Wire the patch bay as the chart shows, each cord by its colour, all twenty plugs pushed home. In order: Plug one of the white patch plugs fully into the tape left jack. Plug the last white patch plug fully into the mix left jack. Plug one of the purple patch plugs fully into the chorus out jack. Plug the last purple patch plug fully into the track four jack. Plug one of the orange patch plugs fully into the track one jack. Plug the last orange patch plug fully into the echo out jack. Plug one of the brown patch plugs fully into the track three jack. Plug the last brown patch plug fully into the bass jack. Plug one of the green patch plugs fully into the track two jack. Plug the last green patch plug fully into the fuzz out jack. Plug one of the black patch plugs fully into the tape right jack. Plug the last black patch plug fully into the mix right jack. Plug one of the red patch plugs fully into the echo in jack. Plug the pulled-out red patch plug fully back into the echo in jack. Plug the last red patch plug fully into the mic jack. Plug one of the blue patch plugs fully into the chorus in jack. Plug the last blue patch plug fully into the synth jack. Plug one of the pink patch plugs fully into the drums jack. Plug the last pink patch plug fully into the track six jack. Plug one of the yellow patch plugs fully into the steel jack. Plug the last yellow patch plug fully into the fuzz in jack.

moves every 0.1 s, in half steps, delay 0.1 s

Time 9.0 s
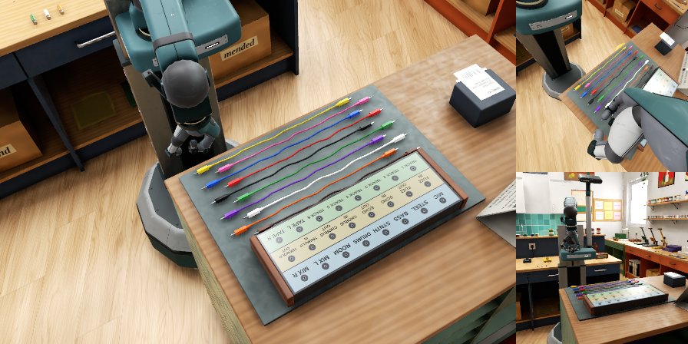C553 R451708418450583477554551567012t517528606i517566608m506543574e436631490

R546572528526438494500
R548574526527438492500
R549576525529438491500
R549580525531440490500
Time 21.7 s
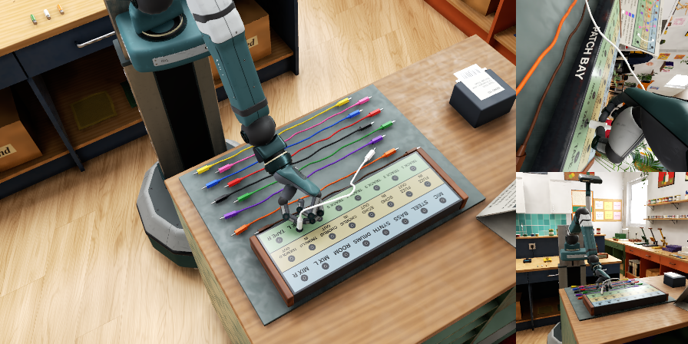C553 R503760405485567427598500480001t516535607i520557607m507545563e457646484

hold
hold
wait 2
R497500498t502506497i500495498
R497498498t499500500i500499500
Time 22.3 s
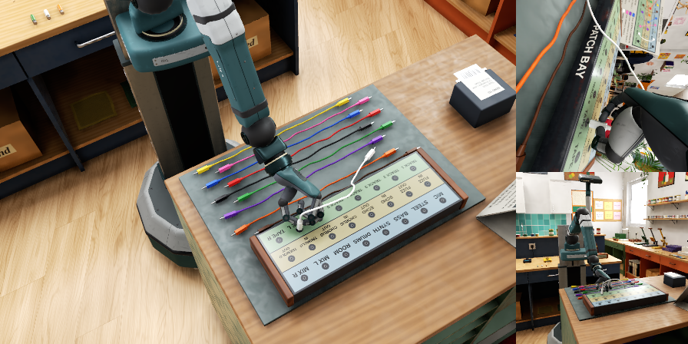C553 R503760405485567427598500480002t516535607i520557607m507545563e457647484

R497494498500500500500t500498500i500502500
R498492499t500495501i500504500
R501486496
R501482491t500498500i500503500m500500501
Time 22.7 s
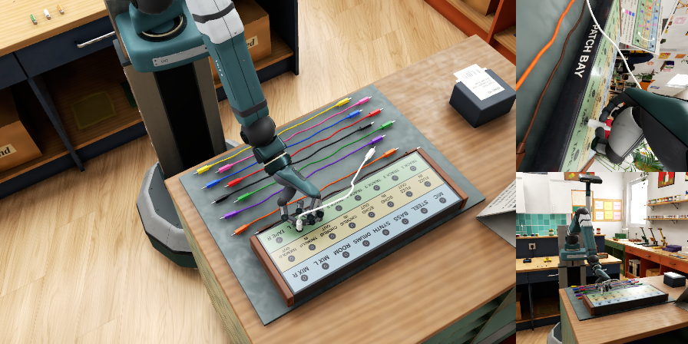C553 R503759405485567427598500480006t516531608i520560607m507545563e456646485

R501482491t501500499i499502500m500499505
R502486497i498501500m500499506
Ri498501500m500500506
R500498500m500500506
